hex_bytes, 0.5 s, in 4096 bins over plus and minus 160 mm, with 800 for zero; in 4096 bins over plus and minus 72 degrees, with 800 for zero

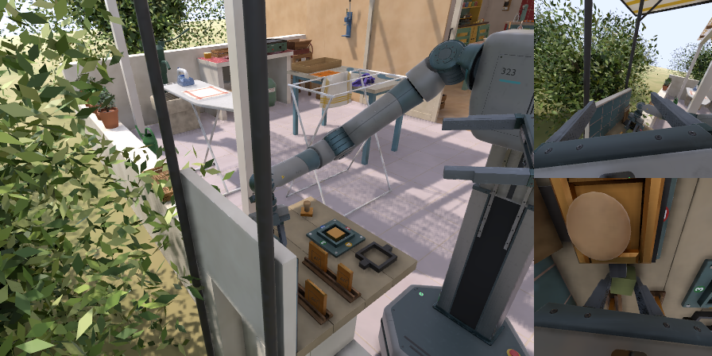R 4 776 845, 15 94 -30, 90 0 44, 49. L 334 261 565, -92 12 38, 33 -30 89, 128. Camera 1583, -2 49 87, 100 4 0

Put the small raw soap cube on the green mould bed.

7378795BD8177FF851A6D800800800800800800000
